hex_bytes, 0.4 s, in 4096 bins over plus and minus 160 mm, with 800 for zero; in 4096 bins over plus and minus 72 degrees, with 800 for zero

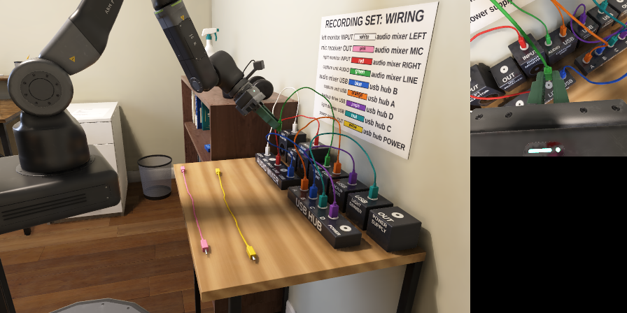R 114 221 899, 72 67 -20, -27 0 -96, 11. Base. Camera 1153, 0 34 94, 100 0 0

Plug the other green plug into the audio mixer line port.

5997C4AE97F983F7F6FFF800800800
